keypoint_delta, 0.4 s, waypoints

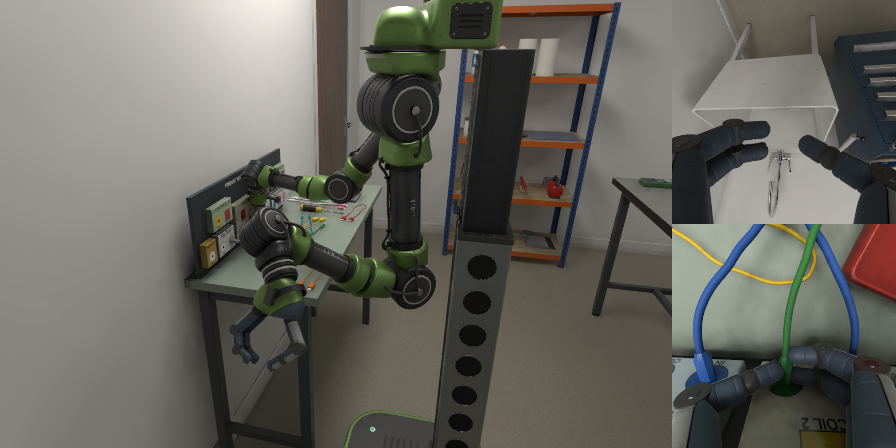R -302 627 1566, -10 99 4, -12 2 -99, 4, tips 0 -9 125, 12 12 130, -12 12 132. L -129 492 584, -27 80 -53, 90 1 -45, 26, tips 0 22 129, 12 -21 130, -12 -21 130. Base. Camera 1544, 0 37 93, 100 0 0

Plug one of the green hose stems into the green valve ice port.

R504500498497499497498499506t500516488i500483490m500481487 L497501501500499501500499501t500500500i500500500m500500500 B501500501
